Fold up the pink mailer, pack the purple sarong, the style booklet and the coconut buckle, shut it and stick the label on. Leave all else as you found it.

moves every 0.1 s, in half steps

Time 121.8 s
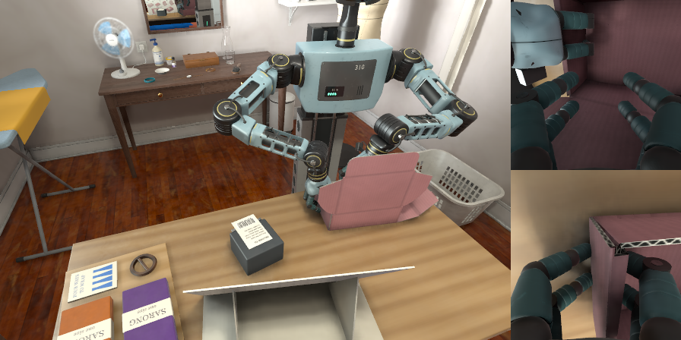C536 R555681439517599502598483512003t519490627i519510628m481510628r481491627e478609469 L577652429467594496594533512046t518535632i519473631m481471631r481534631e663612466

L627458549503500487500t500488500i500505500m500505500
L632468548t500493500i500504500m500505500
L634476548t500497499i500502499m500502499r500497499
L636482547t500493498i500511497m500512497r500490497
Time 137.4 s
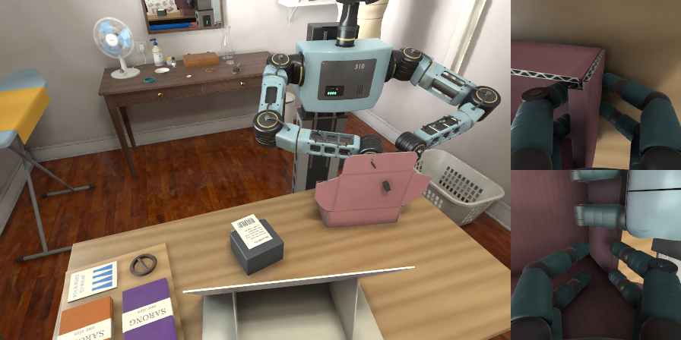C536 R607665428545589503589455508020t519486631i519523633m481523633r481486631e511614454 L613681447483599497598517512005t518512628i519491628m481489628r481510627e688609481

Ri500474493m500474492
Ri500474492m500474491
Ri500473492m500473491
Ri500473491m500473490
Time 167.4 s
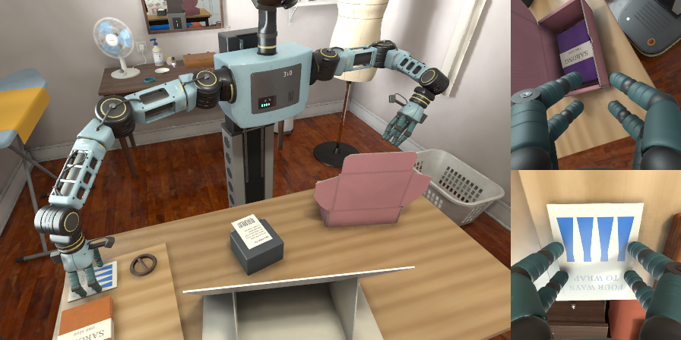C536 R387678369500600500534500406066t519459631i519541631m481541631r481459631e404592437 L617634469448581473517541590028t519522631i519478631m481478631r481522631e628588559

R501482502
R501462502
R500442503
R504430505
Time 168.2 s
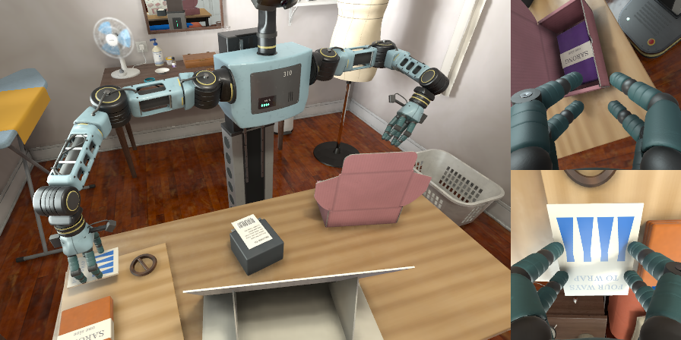C536 R394664371500600500533500406066t519459631i519541631m481541631r481459631e400587444 L617634469448581473517541590028t519522631i519478631m481478631r481522631e628588559

R628478537500506500500
R632484539502506499500
R635486539502506499500e495502509
R635488539500506497500
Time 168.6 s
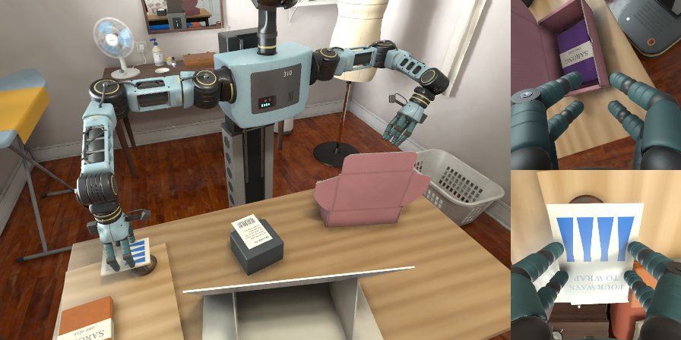C536 R415660377499600500530500405066t519459631i519541631m481541631r481459631e398584449 L617634469448581473517541590028t519522631i519478631m481478631r481522631e628588559

R635488539500506497500
R637488541500506497500
R637488541502506499500
R638488540502508499500
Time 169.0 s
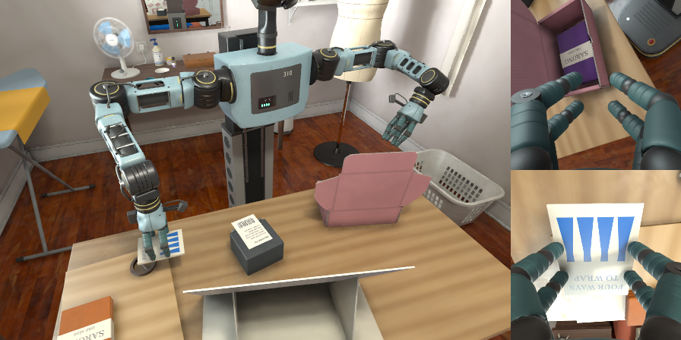C536 R437658383499600499527499404066t519459631i519541631m481541631r481459631e399585447 L617634469448581473517541590028t519522631i519478631m481478631r481522631e628588559

R635488539
R635488539500506497500
R634488541500506497500
R632488545500506497500
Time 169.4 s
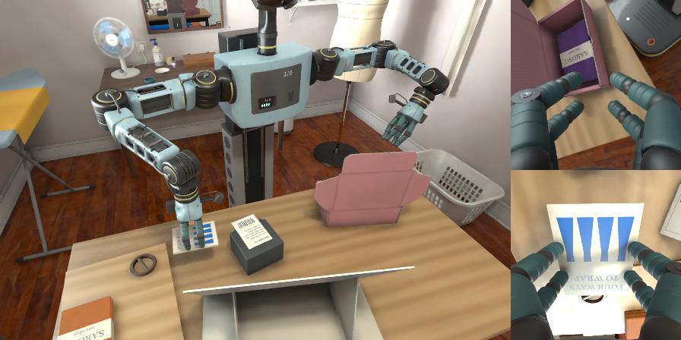C536 R459656389499600499523500403066t519459631i519541631m481541631r481459631e403588439 L617634469448581473517541590028t519522631i519478631m481478631r481522631e628588559

R630490552502506499500
R626490560502506499500
R622492568502506499500
R617494575500506497500e562524439
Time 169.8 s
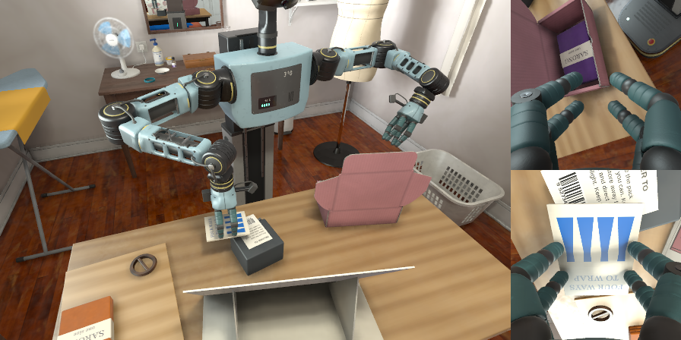C536 R481655398499600500519500402066t519459631i519541631m481541631r481459631e411594429 L617634469448581473517541590028t519522631i519478631m481478631r481522631e628588559

R613496581500506497500
R608498588499506498500
R604500590500506500500
R604500593502506499500
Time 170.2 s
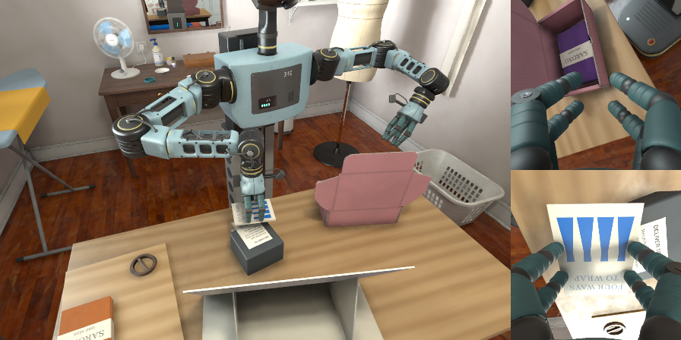C536 R499655412499600499516500401066t519459631i519541631m481541631r481459631e424598419 L617634469448581473517541590028t519522631i519478631m481478631r481522631e628588559

R604498593502506499500
R604498590502508499500
R606498586e629526462
R614500577500506497500e641524473
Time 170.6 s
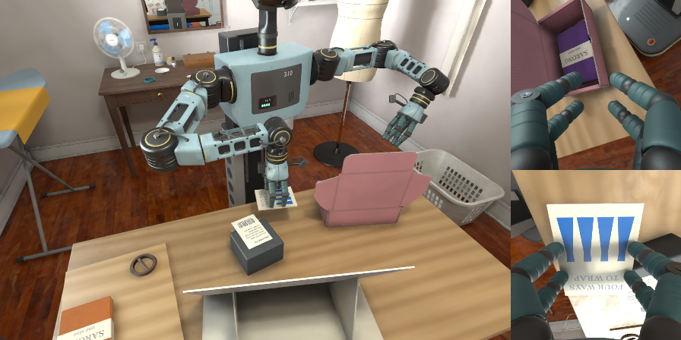C536 R517655426499600500512500401066t519459631i519541631m481541631r481459631e443604411 L617634469448581473517541590028t519522631i519478631m481478631r481522631e628588559

R620500568500506497500e644516483
R625500555500506497500
R629500544500506497500
R631500535499506498500
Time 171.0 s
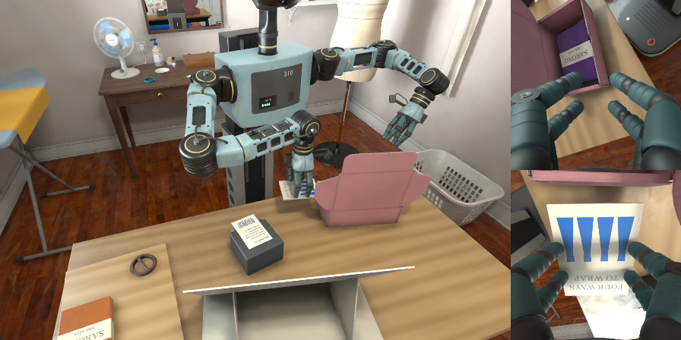C536 R538655436499600500508500400066t519459631i519541631m481541631r481459631e467606409 L617634469448581473517541590028t519522631i519478631m481478631r481522631e628588559

R634500528499506498500
R634504519
R637506513
R636508505
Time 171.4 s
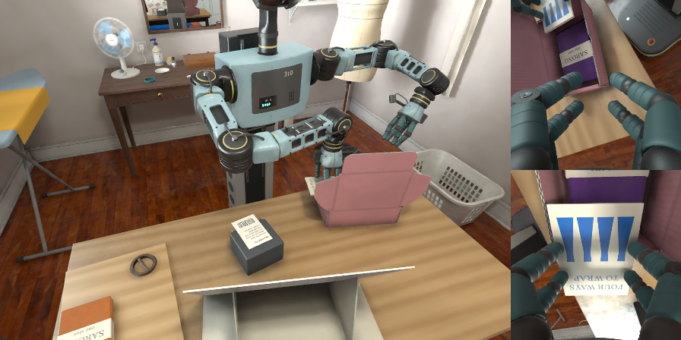C536 R560656440498600500506500400066t519459631i519541631m481541631r481459631e489607415 L617634469448581473517541590028t519522631i519478631m481478631r481522631e628588559

R634512499
R616520491
R593532484
R559546480e547500542
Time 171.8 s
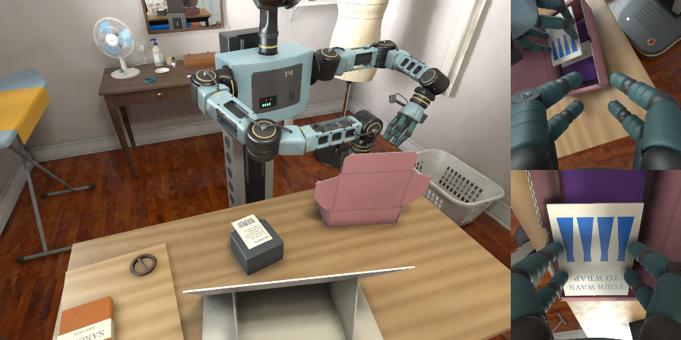C536 R581659440498600500506501400066t519459631i519541631m481541631r481459631e506605426 L617634469448581473517541590028t519522631i519478631m481478631r481522631e628588559

R530556483
R510556487
R501550492
R498544494
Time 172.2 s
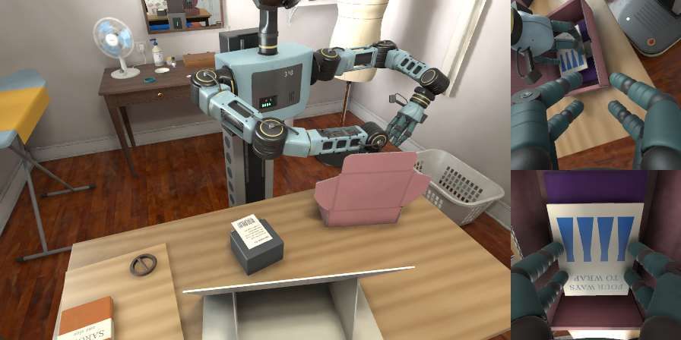C536 R585668438499600500506500400066t519459631i519541631m481541631r481459631e509607430 L617634469448581473517541590028t519522631i519478631m481478631r481522631e628588559

R497538497
R497526500
hold
hold
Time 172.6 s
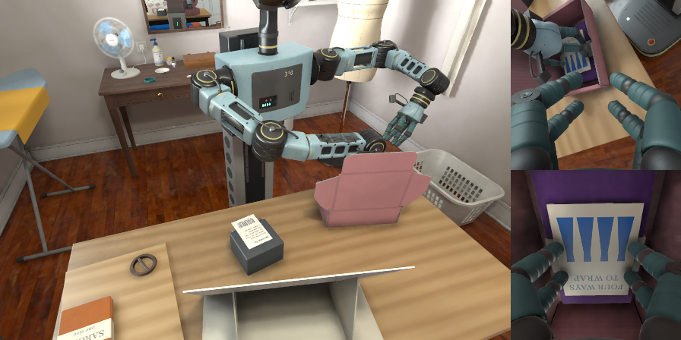C536 R585673438499600500506500400066t519459631i519541631m481541631r481459631e509610431 L617634469448581473517541590028t519522631i519478631m481478631r481522631e628588559

hold
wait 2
R494500499
hold
hold
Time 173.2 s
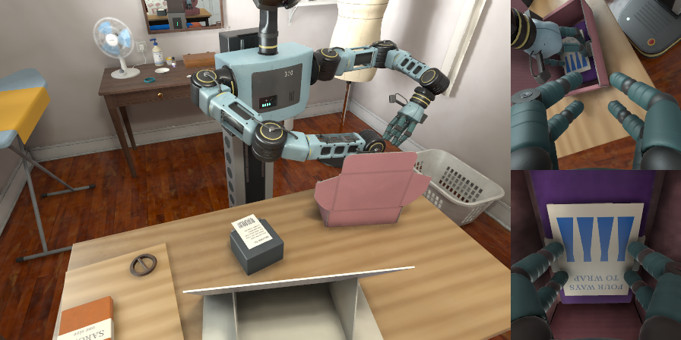C536 R585673437500600499506499400066t519459631i519541631m481541631r481459631e509610430 L617634469448581473517541589028t519522631i519478631m481478631r481522631e628588559

hold
R496500501
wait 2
Rt500516499i500474496
Rt500510500i500482499m500482499r500518499
Rt500499501i500497501m500497501r500503501
Rt500492500i500508500m500508500r500492500
Rt500491500i500510500m500510500r500491500
Rt500490499i500511499m500511499r500489499
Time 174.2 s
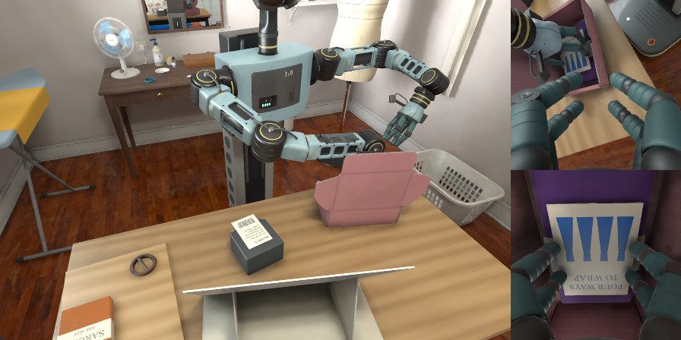C536 R585673437500600500506500400075t519453631i519545631m481545632r481455632e509610430 L617634469448581473517541589028t519522631i519478631m481478631r481522631e628588559

Rt500493499i500509499m500508499r500491499
Rt500499500i500503500m500502500
R498496501i500499500r500499500
R497474503i500498500r500502500
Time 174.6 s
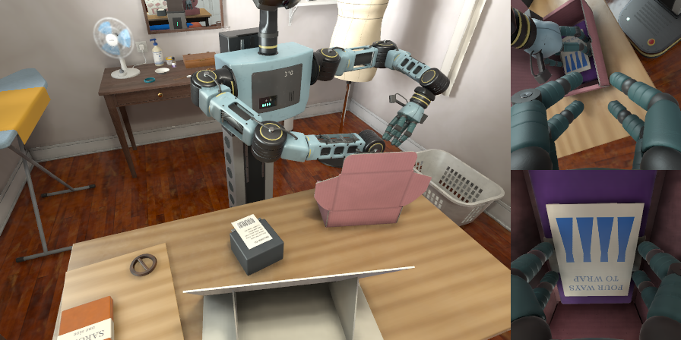C536 R585673437500600500506500400087t519449631i519552631m481551631r481447631e509610430 L617634469448581473517541590028t519522631i519478631m481478631r481522631e628588559

R495448504m500499500
R487416506t500501500m500499500
R471398508500498500500e481460467
R434416505500494500500e449472446
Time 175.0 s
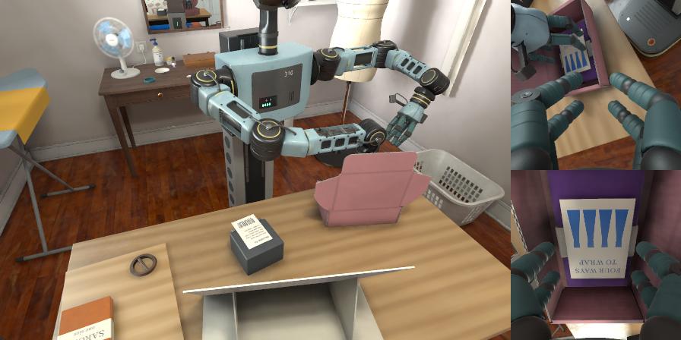C536 R583662438500600499506499400084t519450631i519550631m481550631r481449631e507606427 L617634469448581473517541589028t519522631i519478631m481478631r481522631e628588559

R396446502501492502500e417488433
R369474498501490502500
R357486495501488502500
R355490497501488502500
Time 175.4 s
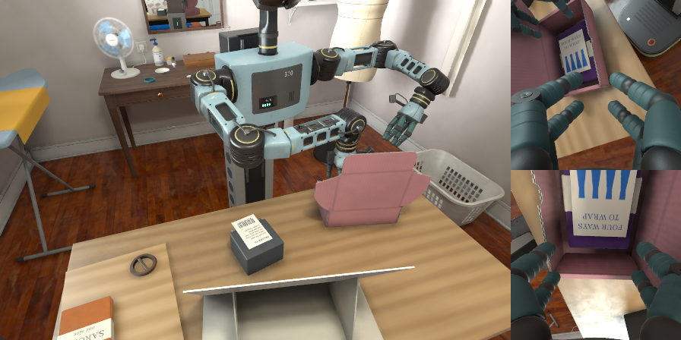C536 R565655438501600499511499401084t519450631i519550631m481550631r481449631e492605416 L617634469448581473517541589028t519522631i519478631m481478631r481522631e628588559

R355492497503488503500
R357492495501488504500
R356494491501488504500
R357494480501488504500e366488485
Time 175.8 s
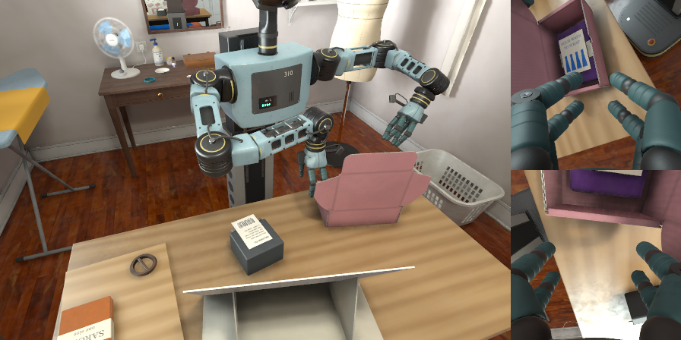C536 R542654437501600499518499402084t519450631i519550631m481550631r481449631e471606409 L617634469448581473517541589028t519522631i519478631m481478631r481522631e628588559

R360496467501488504500
R366498452501488504500
R373498439503488503500
R377500428501488502500
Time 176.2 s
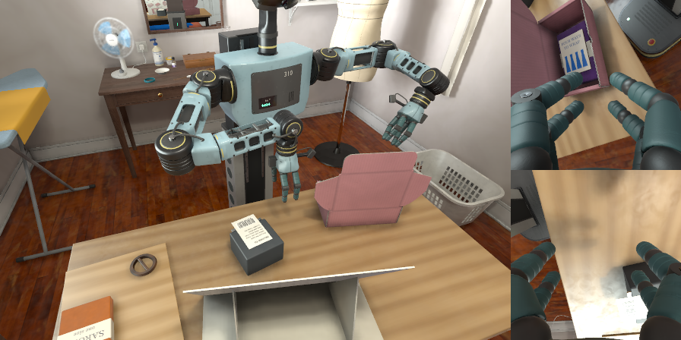C536 R520653430501600500525499403084t519450631i519550631m481550631r481449631e447603410 L617634469448581473517541589028t519522631i519478631m481478631r481522631e628588559

R380500422501488502500
R382502418500488503500
R383500417500488503500
R383500417500488503500
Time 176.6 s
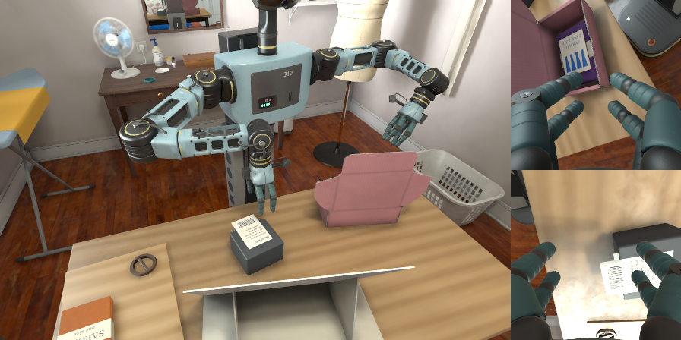C536 R501653417501600500532500405084t519450631i519550631m481550631r481449631e425598418 L617634469448581473517541589028t519522631i519478631m481478631r481522631e628588559

R382502418498488501500
R380504422498490501500
R377506428498490501500
R374510435498488501500
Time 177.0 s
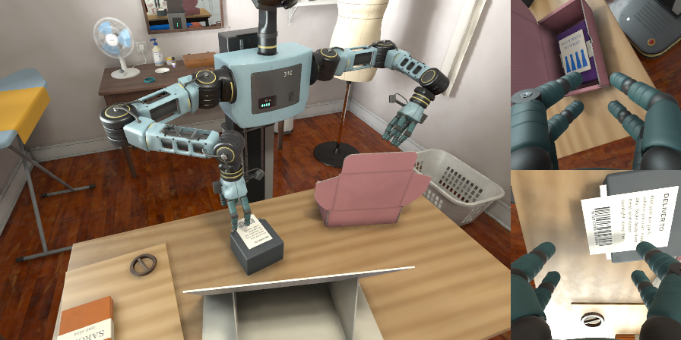C536 R482654404500600500538500408084t519450631i519550631m481550631r481449631e410593430 L617634469448581473517541589028t519522631i519478631m481478631r481522631e628588559

R372512441498488501500
R370516448498488501500
R368518455498488501500
R368522461498488501500e467478558
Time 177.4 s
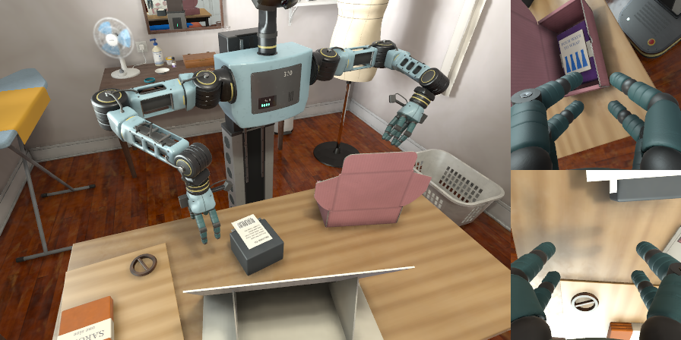C536 R461656394501600500545500411084t519450631i519550631m481550631r481449631e402587441 L617634469448581473517541589028t519522631i519478631m481478631r481522631e628588559

R366524465500488503500
R365526468500488500500
R365526471500488500500
R365526471498490501500
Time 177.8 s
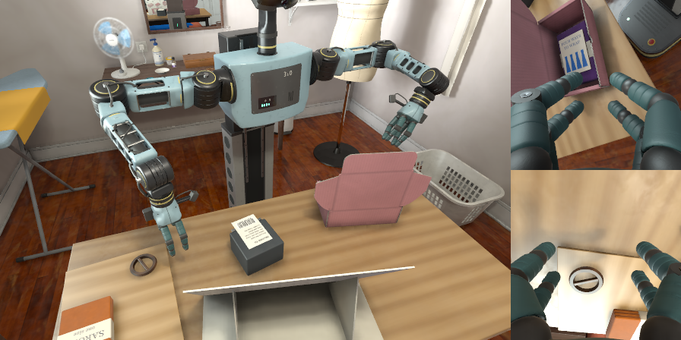C536 R439661388501600501551500414084t519450631i519550631m481550631r481449631e398584449 L617634469448581473517541590028t519522631i519478631m481478631r481522631e628588559

R372524473498490501500
R408518482
R450510492500496503500
R483502498
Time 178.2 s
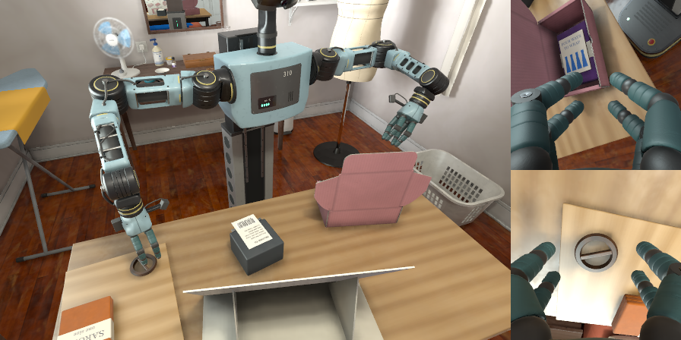C536 R422664385501600500555500416084t519450631i519550631m481550631r481449631e397583452 L617634469448581473517541590028t519522631i519478631m481478631r481522631e628588559

hold
hold
hold
hold
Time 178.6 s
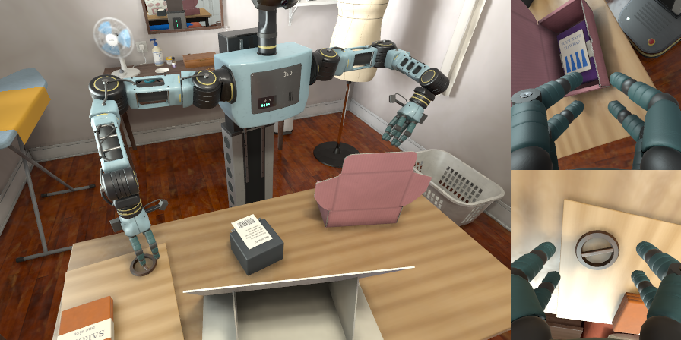C536 R422664384500600500555500416084t519450631i519550631m481550631r481449631e397583452 L617634469448581473517541590028t519522631i519478631m481478631r481522631e628588559

hold
R503498503
hold
hold
R501500502
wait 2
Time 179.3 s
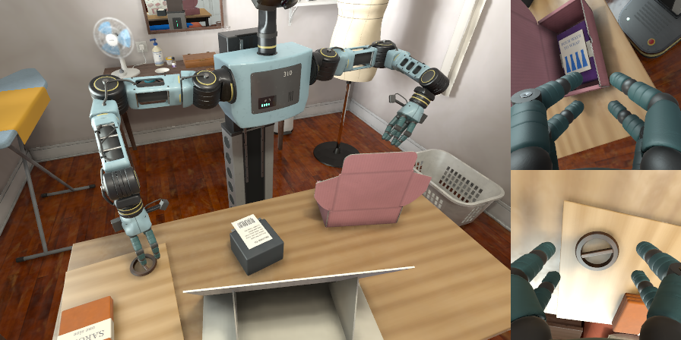C536 R422664385500600500555500416084t519450631i519550631m481550631r481449631e397583452 L617634469448581473517541590028t519522631i519478631m481478631r481522631e628588559

R485518491t500505500i500494500m500495500r500506500
R473538483
R470552483t500505500r500506500
R479554486t500505500i500494500m500495500r500506500
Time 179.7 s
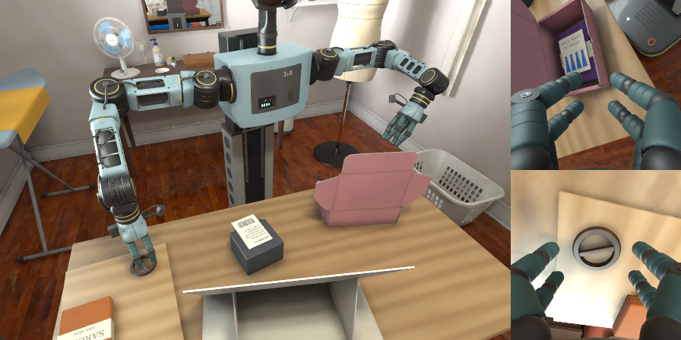C536 R419669382500600501555501416075t519454631i519545631m481546631r481454631e398584449 L617634469448581473517541590028t519522631i519478631m481478631r481522631e628588559

R488552494t500505500m500495500
R494548499t500501500i500498500m500499500r500502500
R498532501t500506500i500491500m500492500r500509500
R500518503t500501500i500499500m500498500r500501500
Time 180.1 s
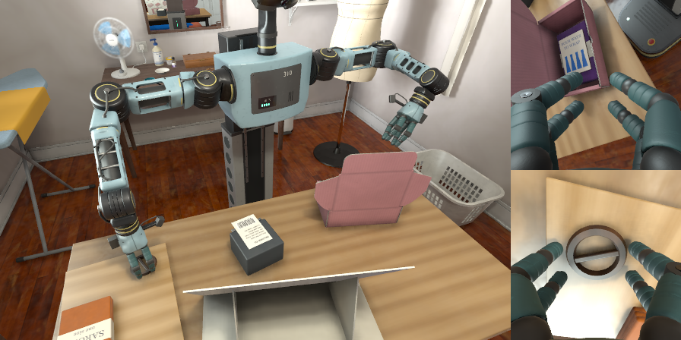C536 R417677381500600501555501416066t519458631i519541631m481543631r481459631e399586446 L617634469448581473517541590028t519522631i519478631m481478631r481522631e628588559

hold
Rt500506500i500494500m500495500r500506500
Rt500512500i500499500m500488500r500512500
Rt500512500i500500501
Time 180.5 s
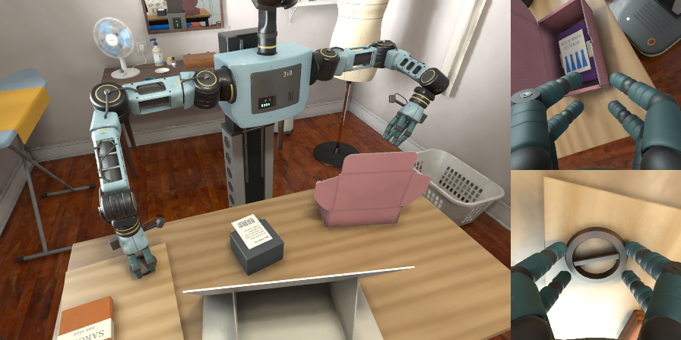C536 R418678381500600500555500416057t519464631i519538631m481537631r481464631e399586446 L617634469448581473517541590028t519522631i519478631m481478631r481522631e628588559

Rt499500500i500499500m500499500r500504500
Rt500505499i500488499m500492499r500507499
Rt500506498i500484498m500489498r500509498
Rt500509499i500484498m500487498r500512498
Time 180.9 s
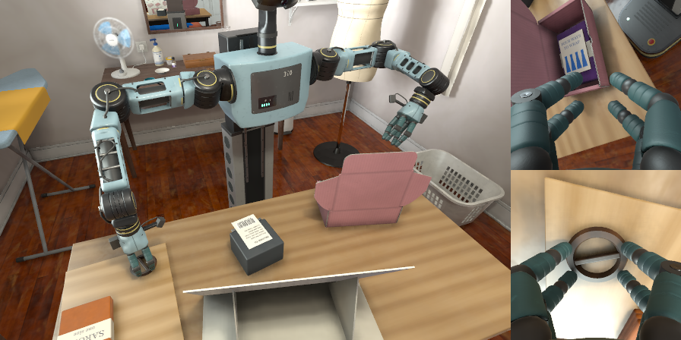C536 R418678382500600500555500416049t519468631i519534631m481533631r481470631e399586446 L617634469448581473517541590028t519522631i519478631m481478631r481522631e628588559

Rt500510498i500485497m500485497r500513497
Rt500511498i500484497m500484497r500515497
Ri500483497m500483497r500516497
Rt499512498i500481496m500481496r500517496
Rt499513497i500480495m500480495r500519495
Rt499514497i500479495m500479495r500520495
R498498501t499515497i500477495m500477494r500522494
R498490501t499516496i500476494m500476493r500523493
R498474501
R500452503
R503438503
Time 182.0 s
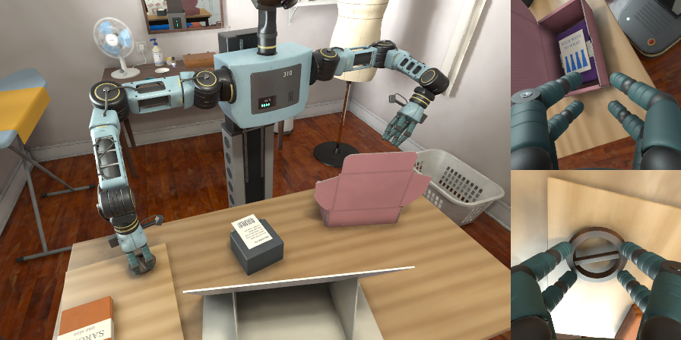C536 R417674381500600500555500416049t519468631i519533631m481533631r481470631e399585447 L617634469448581473517541590028t519522631i519478631m481478631r481522631e628588559

R508430504e491494523
R530434509500502500500
R567444515500506500500
R600458522500510500500
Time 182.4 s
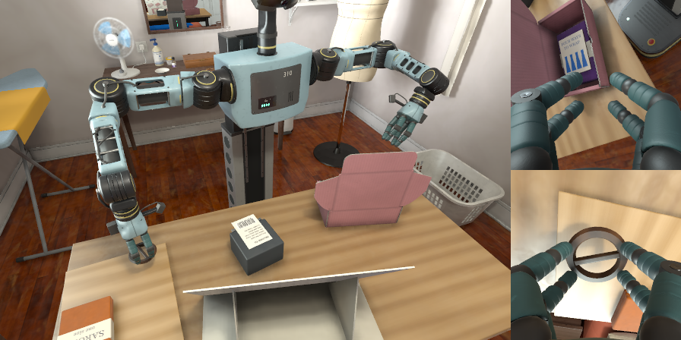C536 R422664382499600500554500416049t519468631i519533631m481533631r481470631e397584451 L617634469448581473517541590028t519522631i519478631m481478631r481522631e628588559

R622470527502512499500
R632478529502514499500
R633482531502514499500
R635484532500514500500
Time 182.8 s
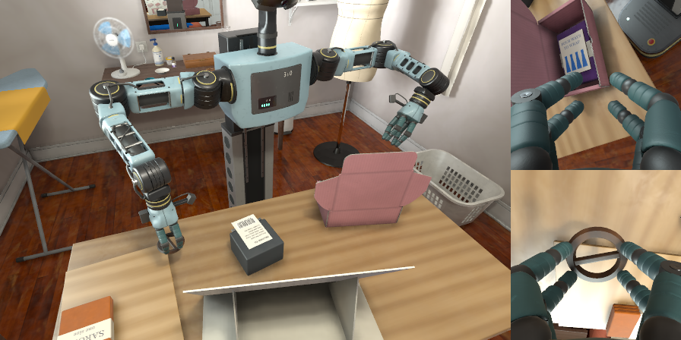C536 R443659387499600500547501412049t519468631i519533631m481533631r481470631e399585447 L617634469448581473517541590028t519522631i519478631m481478631r481522631e628588559

R635484532499514498500
R633484534499514498500
R631484538500514497500
R629486544500514497500
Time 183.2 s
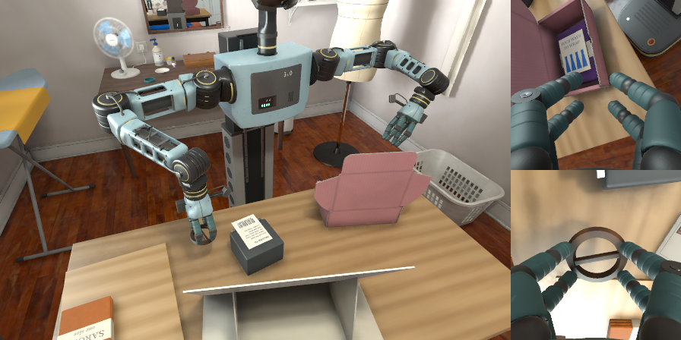C536 R465657392499600500540500408049t519468631i519533631m481533631r481470631e404590437 L617634469448581473517541590028t519522631i519478631m481478631r481522631e628588559

R627488554500514497500
R623490562502514499500e559526434
R618492572500514500500e568526434
R613496578500512500500e570526438
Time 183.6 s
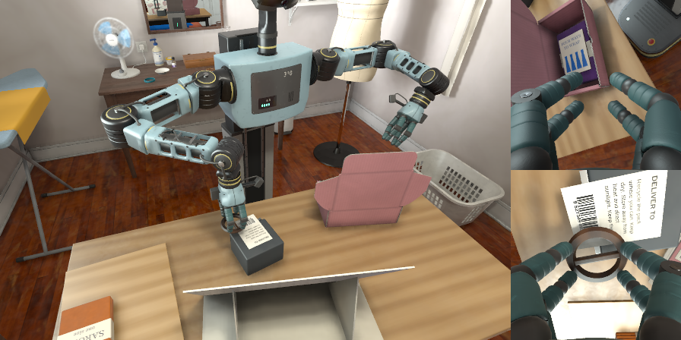C536 R486655401499600500532500405049t519468631i519533631m481533631r481470631e414594426 L617634469448581473517541590028t519522631i519478631m481478631r481522631e628588559

R609498587499512498500e576526441
R604498590500514497500
R601498593500514497500
R601498593502514499500
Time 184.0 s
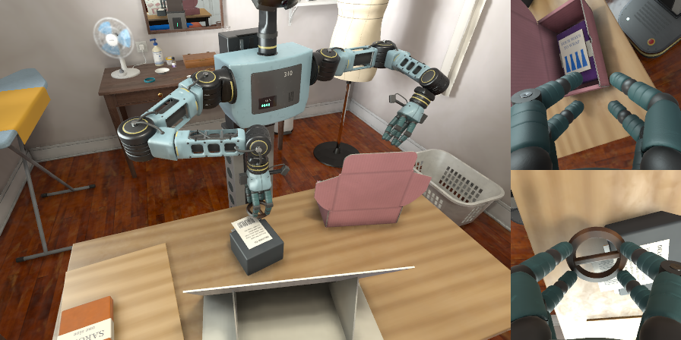C536 R504655415499600499525500403049t519468631i519533631m481533631r481470631e427599416 L617634469448581473517541590028t519522631i519478631m481478631r481522631e628588559

R603500592502514499500
R608500585502514499500
R613500576500514497500
R620500565500514497500e644520483
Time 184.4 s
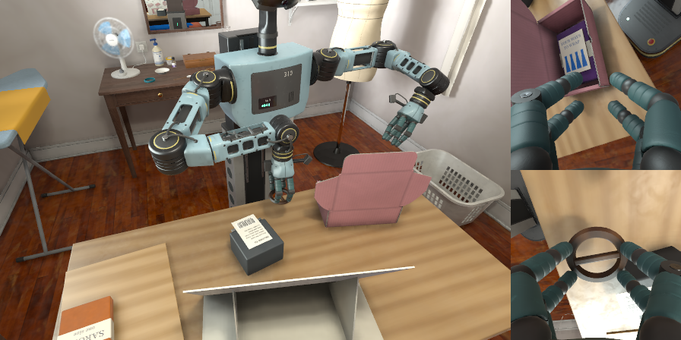C536 R522655429499600500517500401049t519468631i519533631m481533631r481470631e448605410 L617634469448581473517541590028t519522631i519478631m481478631r481522631e628588559

R625498555500514497500
R628498546499514498500
R631500538499514498500
R632502529500510497500
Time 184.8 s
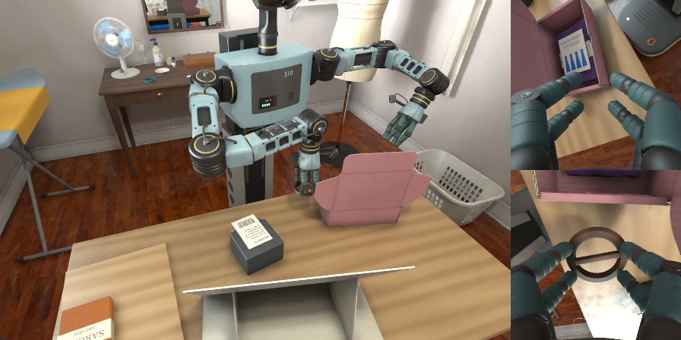C536 R543655438499600500509500400049t519468631i519533631m481533631r481470631e473607410 L617634469448581473517541590028t519522631i519478631m481478631r481522631e628588559

R634504519500506497500
R634506512
R636508505
R631512499e608484559
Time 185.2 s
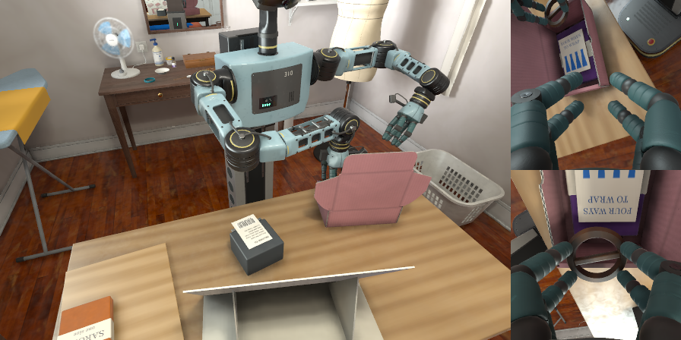C536 R566656441498600500506500400049t519468631i519533631m481533631r481470631e494607417 L617634469448581473517541590028t519522631i519478631m481478631r481522631e628588559

R620518492e599484564
R597530486e576490559
R564542481
R533550481
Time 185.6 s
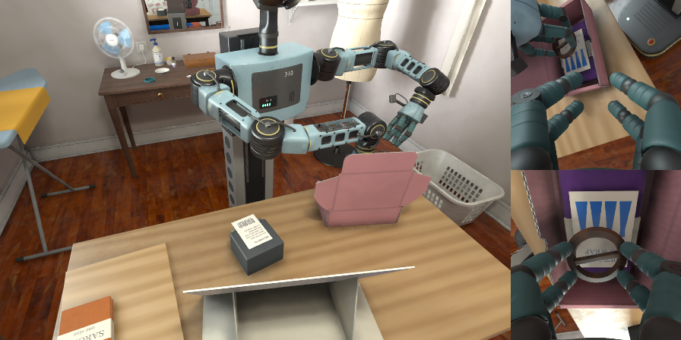C536 R583660439498600500506501400049t519468631i519533631m481533631r481470631e508605427 L617634469448581473517541590028t519522631i519478631m481478631r481522631e628588559

R511548486499500496500
R501544492
R499542496
R499534498
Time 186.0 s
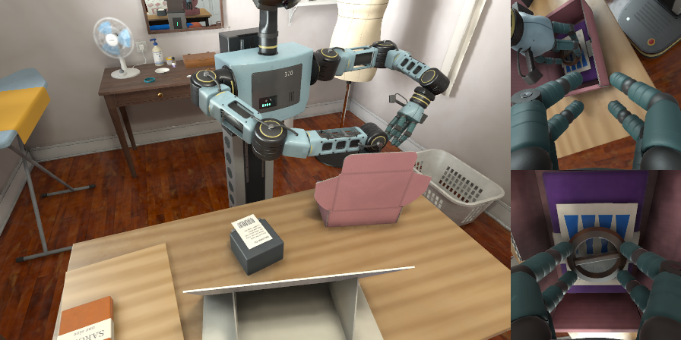C536 R585668438499600500506500400049t519468631i519533631m481533631r481470631e509608430 L617634469448581473517541590028t519522631i519478631m481478631r481522631e628588559

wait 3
R496502498m500476494r500523494
Rt499511498i500482496m500483496r500516496
Rt499501500i500495499m500496499r500502499
Rt499494500i500504500m500505500r500493500
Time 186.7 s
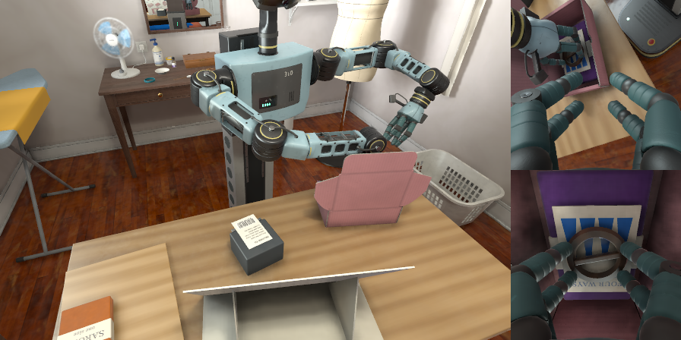C536 R585671438500600500506500400049t519468631i519533631m481533631r481469631e509609430 L617634469448581473517541589028t519522631i519478631m481478631r481522631e628588559

Rt499492500i500506500m500507500r500491500
Rt500492500i500508500m500508500r500490500
Ri500508500m500507500
Rt500499500m500503500r500498500
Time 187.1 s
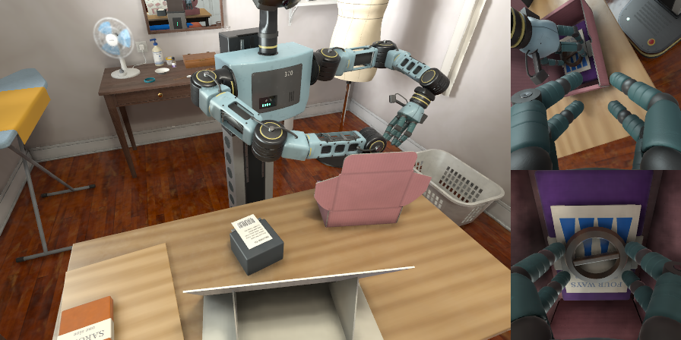C536 R585671437500600500506500400063t519460631i519539631m481539631r481460631e509609430 L617634469448581473517541590028t519522631i519478631m481478631r481522631e628588559

R496494501t500501500i500502500m500500501
R497474503i500499500m500499500
R495448504t500506500i500493500m500494500r500506500
R488418507499500496500t500512500i500487500m500488499r500512500
